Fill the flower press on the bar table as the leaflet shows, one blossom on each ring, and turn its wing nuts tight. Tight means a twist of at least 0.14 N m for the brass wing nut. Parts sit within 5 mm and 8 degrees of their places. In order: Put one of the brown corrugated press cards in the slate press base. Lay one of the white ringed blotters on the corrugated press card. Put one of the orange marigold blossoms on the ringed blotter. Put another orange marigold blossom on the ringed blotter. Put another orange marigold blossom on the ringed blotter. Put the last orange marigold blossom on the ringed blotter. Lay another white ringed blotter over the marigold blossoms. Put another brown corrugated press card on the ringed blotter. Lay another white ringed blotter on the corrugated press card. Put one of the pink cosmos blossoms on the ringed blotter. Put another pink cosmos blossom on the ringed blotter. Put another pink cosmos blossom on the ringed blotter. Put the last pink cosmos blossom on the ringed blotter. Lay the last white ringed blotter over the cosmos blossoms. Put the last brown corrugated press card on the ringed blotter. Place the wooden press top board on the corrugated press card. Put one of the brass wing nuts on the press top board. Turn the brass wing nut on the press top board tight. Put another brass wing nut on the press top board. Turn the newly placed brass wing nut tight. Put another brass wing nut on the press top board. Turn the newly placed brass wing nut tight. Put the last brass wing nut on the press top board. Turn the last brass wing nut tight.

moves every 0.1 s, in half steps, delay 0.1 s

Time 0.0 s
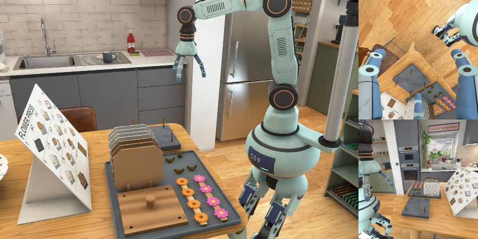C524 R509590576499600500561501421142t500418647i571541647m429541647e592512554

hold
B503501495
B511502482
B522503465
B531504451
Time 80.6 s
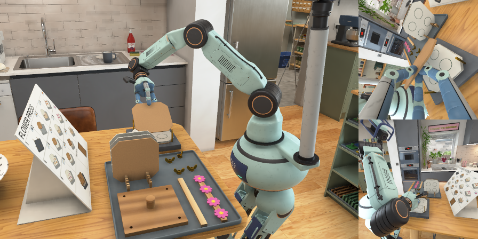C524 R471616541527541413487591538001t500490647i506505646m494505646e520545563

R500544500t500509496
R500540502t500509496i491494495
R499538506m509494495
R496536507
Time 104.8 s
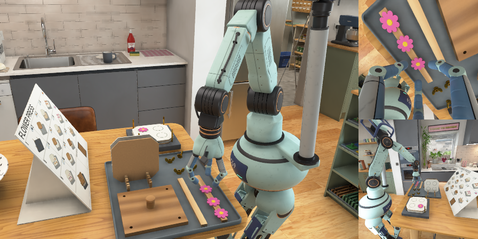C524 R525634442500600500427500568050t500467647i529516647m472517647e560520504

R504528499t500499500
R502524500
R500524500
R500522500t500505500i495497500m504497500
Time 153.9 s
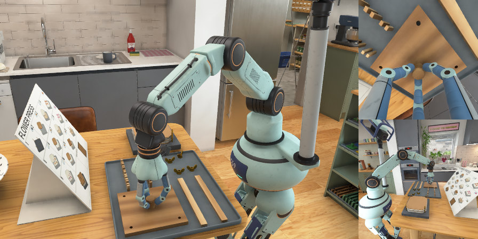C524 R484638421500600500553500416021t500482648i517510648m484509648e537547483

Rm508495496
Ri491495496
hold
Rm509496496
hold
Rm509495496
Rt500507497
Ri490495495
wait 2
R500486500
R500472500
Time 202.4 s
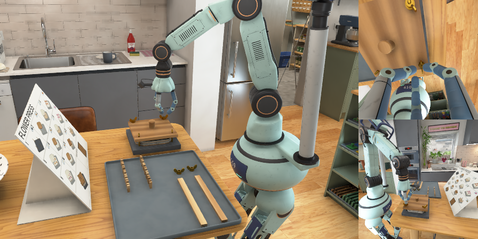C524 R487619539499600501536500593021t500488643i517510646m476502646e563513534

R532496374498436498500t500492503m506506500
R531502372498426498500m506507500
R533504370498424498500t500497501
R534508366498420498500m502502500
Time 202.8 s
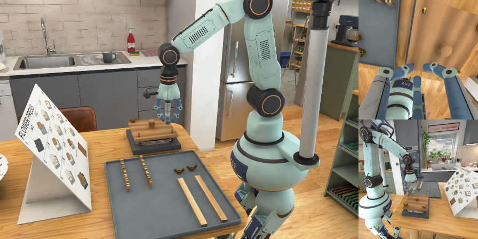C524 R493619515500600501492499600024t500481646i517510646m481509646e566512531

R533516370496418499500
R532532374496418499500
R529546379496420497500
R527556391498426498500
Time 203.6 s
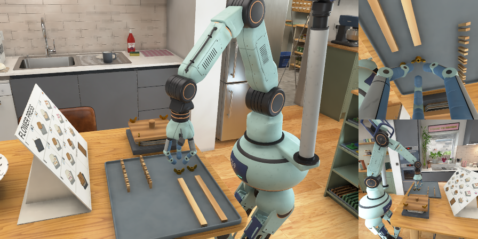C524 R504635468500600501409500541024t500480646i517510646m483510646e555519513

hold
hold
hold
hold
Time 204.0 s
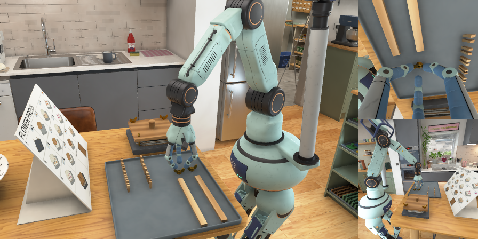C524 R504636467500600500407500538024t500480646i517510646m483510646e554519513

R496514499
R496526499
R498530500
R498524500t500505500i496498500m504498500
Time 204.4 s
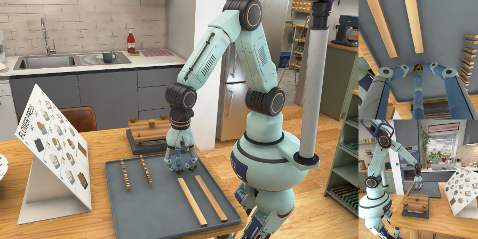C524 R504641467500600500408500538024t500480646i517510646m483510646e552521511

R500516500
R500508500t500505500i496498500m504497500
Rt500505500i496498500m504497500
Rt500505500i496498500m504497500
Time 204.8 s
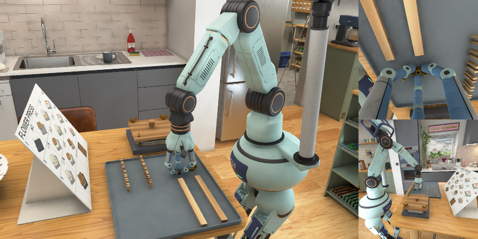C524 R504643467500600500408500538014t500486647i513508646m486508647e551522510

R500500500t500505500i496498500m501500500
Rt500499500i495497500
Rm500500499
Ri495497499
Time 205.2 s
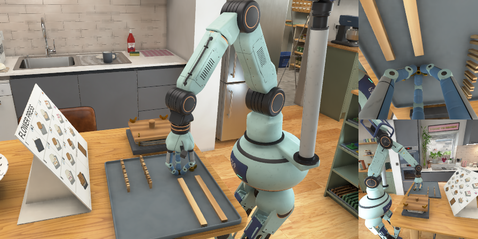C524 R504643467500600500408500538011t500488647i511506647m486508647e551522510

Rt500503499i497499498m503498498
Rt500507497i494497496m508496496
Rt500508497i493497496m509495496
hold
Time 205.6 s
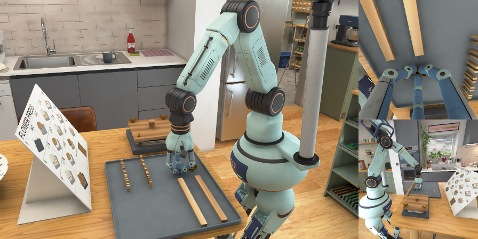C524 R504643467500600500408500538008t500488646i508504646m487508646e551522510

Rt500505498
hold
R500496502
R495480505500498500500
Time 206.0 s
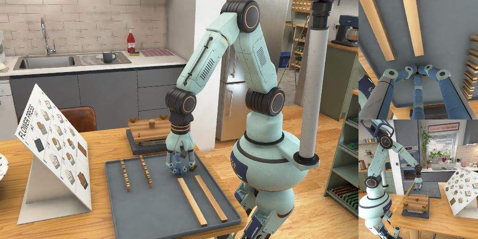C524 R504643467500600500408500538008t500489646i508504646m487508647e551522510

R485458513500494500500
R467438530500486500500
R451428549500478500500
R434428564500470500500
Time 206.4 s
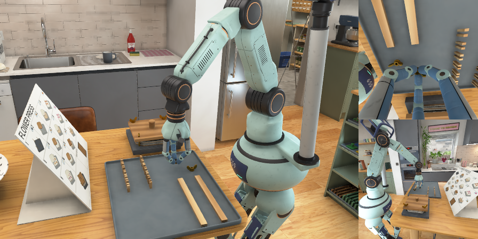C524 R497630473500600500404500528008t500489646i508504646m487508647e554518516

R421438576500466500500
R413456584500468500500
R408474587502468500500
R411488586502470500500
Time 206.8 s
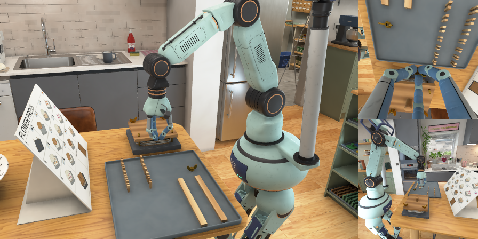C524 R479620492500600499400500503008t500489646i508504646m487508647e550519522

R423500574502474500500
R441502557502480500500
R459502541502486500500
R477502522
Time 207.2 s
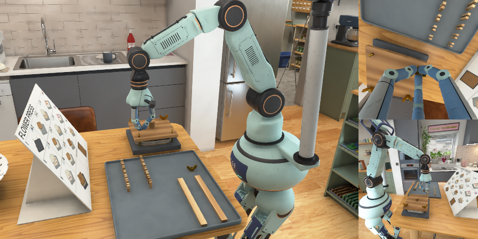C524 R466620504501600500401501489008t500489646i508504646m487508647e544522524

hold
hold
hold
hold
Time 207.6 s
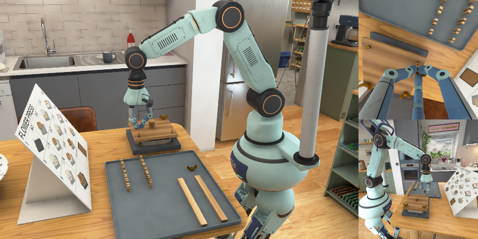C524 R464620506500600500401500487008t500489646i508504646m487508647e542523525

R503516496i494498497
R503528495
R501524494
R500512498
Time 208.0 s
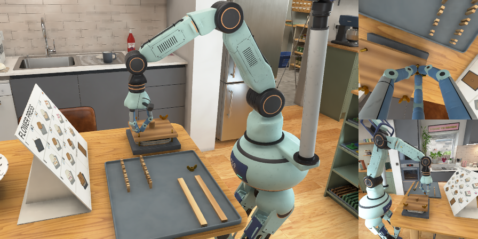C524 R465624505500600500401500487008t500489646i508504646m487508647e541524524

R500508500
R500506500
R500506500
R500508500
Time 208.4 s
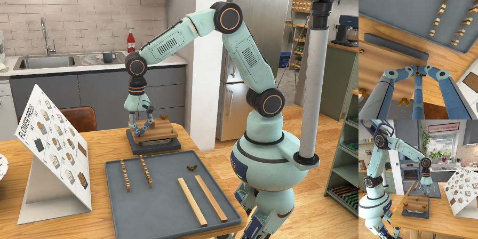C524 R465625505500600500401500487008t500489646i508504646m487508647e540524524

hold
Rt500503499i497500499m506495497
hold
hold
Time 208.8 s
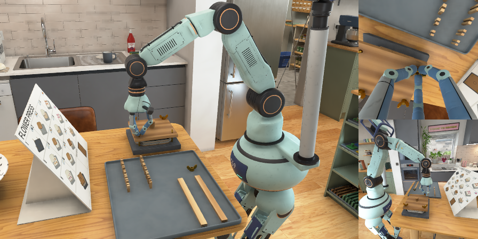C524 R465626505500600500401500487008t500488647i508505646m487508647e540524524

R500504500t500504498m507496496
R500506500500508500500
R500506500500546500500
R498502500500588500500
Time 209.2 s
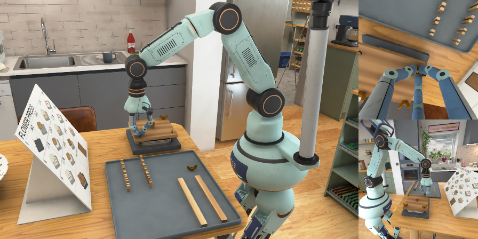C524 R465627505500600500400500494008t500488647i508505646m487508646e540524524

R496502501500606500500
R496502501500600500500t500503499m505495498
R498500502500564500500t500501499i499500499m502499499
R500498502500522500500t500499500i501501500m499501500
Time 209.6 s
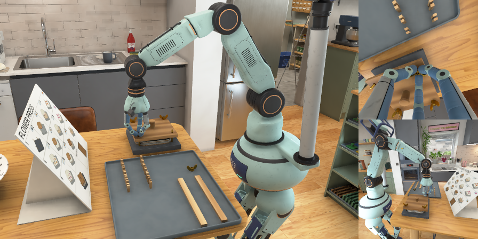C524 R464627505500600500423500564009t500488647i509504646m487509647e539525524

R499498504t500497500i503502500m497502500
Rt500495500i504503500m495502500
R497498504t500482500i517512500m485507500
R497496504i519514499m489505500
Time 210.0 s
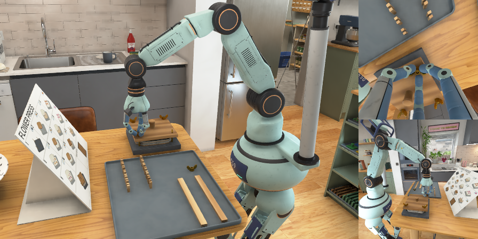C524 R464627506500600500424500565016t500484647i512505646m484511646e539525524

R499498504t500489500i519513499m492503500
R500498502i507504500
R500498502i499499501
R496496501
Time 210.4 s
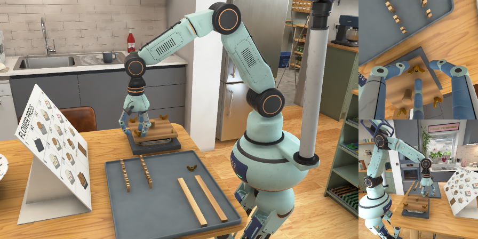C524 R464626506500600500424500565047t500470647i530518646m474515647e539525525

R478498496
R460500494
R454502505
R461502523
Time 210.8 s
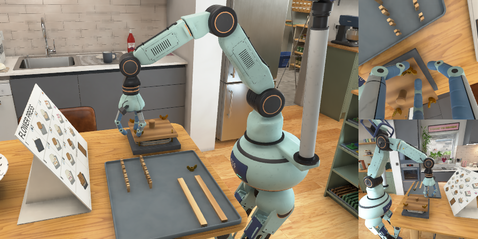C524 R458626506501600500424501565044t500470647i526515647m474515647e536527524

R480500539
R501500545
R523500537
R538500524
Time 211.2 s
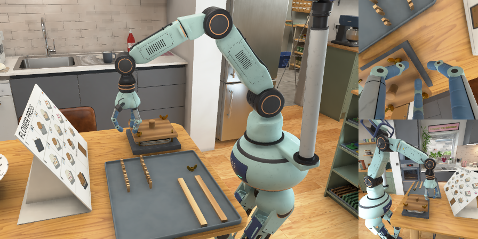C524 R456626515500600500424501565043t500471647i526515647m474515647e534528527

R545500501
R543500480
R524500462
R501502455t500497500
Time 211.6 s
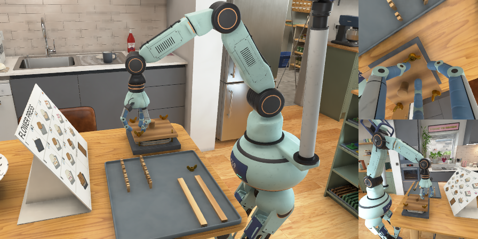C524 R464626512500600500424500565042t500473646i526515647m474515647e540524526

R477502461500502500500
R463502474t500497501
R458500497
R459500518
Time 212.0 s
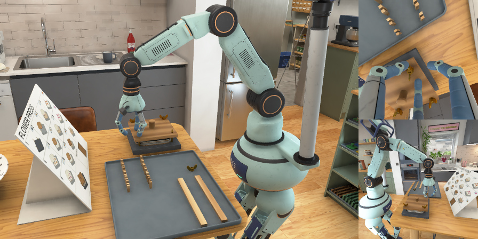C524 R458626506500600500425500566045t500468647i526515647m474515647e535528524

R474500536
R495502546t500503499
R518500541t500504499
R535500528t500505498
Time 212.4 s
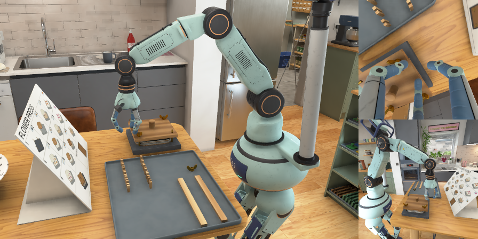C524 R456626514500600499425500566044t500469647i526515647m474515647e534528527

R543500507
R542500484
R528502465t500498501
R509502455
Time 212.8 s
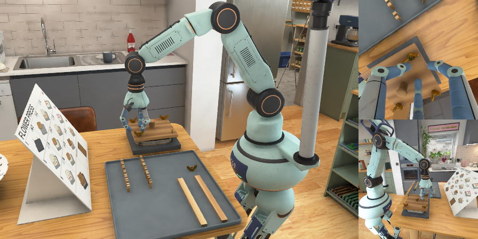C524 R464626512500600500425500566041t500474645i526515647m474515647e540524527

R484500458t500496502
R465500470
R457502491t500497501
R456502513
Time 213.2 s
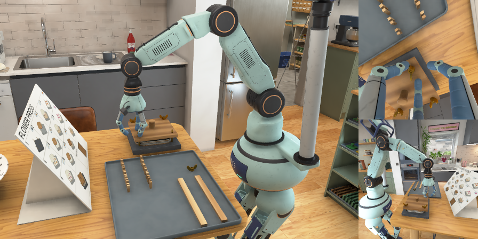C524 R458626506500600500425500566045t500469647i526515647m474515647e535528524

R471500533
R489500545500502502500t500503499
R514500542
R532500533t500504499
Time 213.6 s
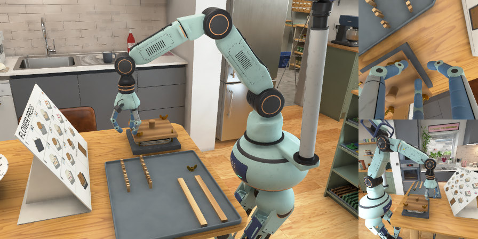C524 R455627514500600499425500567045t500468647i526515647m474515647e534528527

R543500511t500503499
R545502491t500501500
R533502470t500499500
R513500456
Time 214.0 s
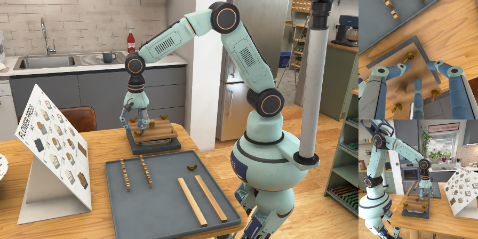C524 R464627513499600500425500566041t500474646i526515647m474515647e540524527

R489500455t500496501
R470502465t500496501
R458502487
R456500507
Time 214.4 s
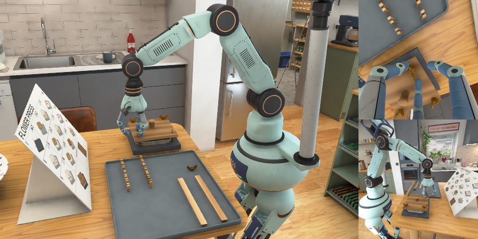C524 R460627506500600500425500566044t500469647i526515647m474515647e537526524

R468500528
R483502543500502500500
R507500544t500503500
R525500538
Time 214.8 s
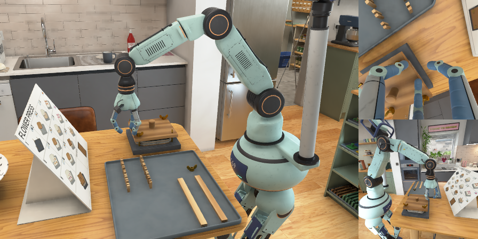C524 R455627514500600500426500567045t500468647i526515647m474515647e533528527

R522500521t500503499
Rt500501500
hold
Rt500499500
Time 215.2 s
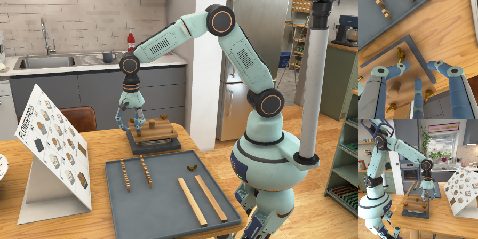C524 R458627516500600500426500567042t500472646i526515647m474515647e535527528

R504500499
R522500494
R537500487t500498500
R534500472t500497501
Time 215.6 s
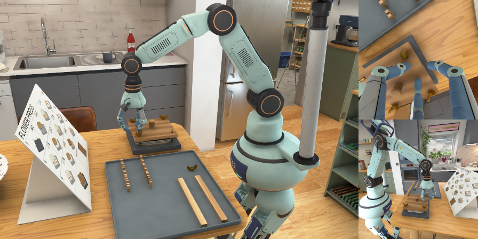C524 R462627515500600500426500567041t500473646i526515647m474515647e538525527

R519500459t500496501
R495502456t500495502
R477502463500494500500
R481502476500466500500t500497501
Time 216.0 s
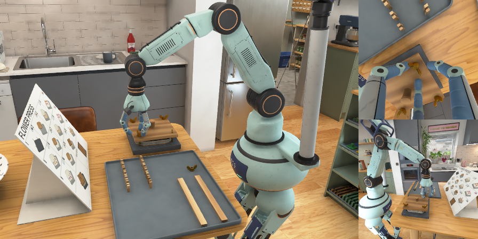C524 R463627507500600500425500566044t500470647i526515647m474515647e539525525

R493500486500440500500t500501500i496497500m504498500
R504498493500448500500
R505500495500470500500t500502499i496497500m504498500
R505500497500486500500i496498500m504498500
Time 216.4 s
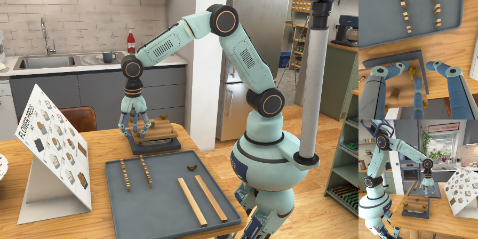C524 R462627504500600500407500536039t500470647i523513647m478513647e537526523

R506500499t500509497i492496497m508495497
R506500501t500505500i497499500m502499500
R506500499i497499500m502499500
Rt500502501
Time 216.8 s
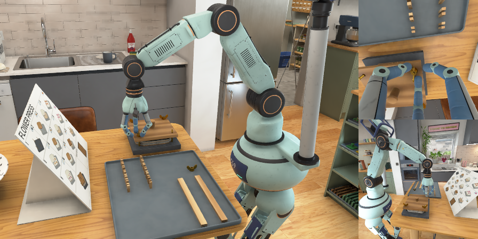C524 R463627504500600500406500534027t500476646i518510646m482510645e538526523

Rt500504501
Rt500505499i494496498m505496498
Rt500510496i486492494m514492494
Rt500514493i482489490m519489490
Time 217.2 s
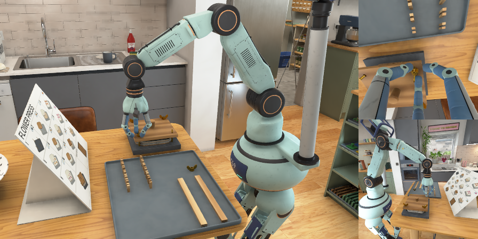C524 R463627504500600500406500534022t500479646i515509646m484510646e538525523

R500500502500508500500t500499501i505502502m496502502
R497500504500544500500i511506505m491503504
R495500505500584500500t500495503m489504504
R496500507500600500500m491503503
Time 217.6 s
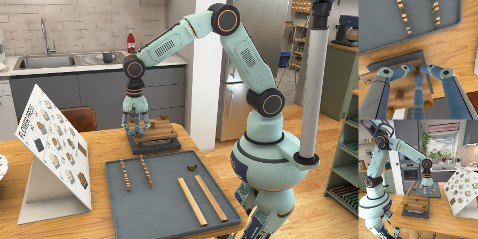C524 R462627505500600500422500563022t500480647i515509646m484511646e538526524

R498500508500604500500t500498501m493501502
R502500509500606500500
R502502509502600500500
R503502507502582500500t500501500m497498500
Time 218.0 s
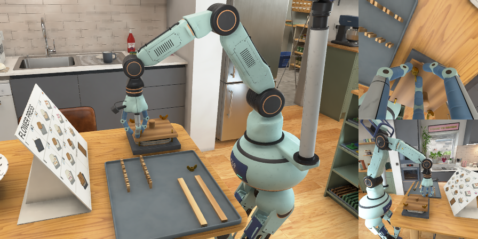C524 R462627507500600500480500598028t500477648i517510647m481513648e538525524

R503500505500560500500m497496500
R504500503500546500500t500504498
R502500500500536500500t500505498
R502500500500520500500t500507498m495494501
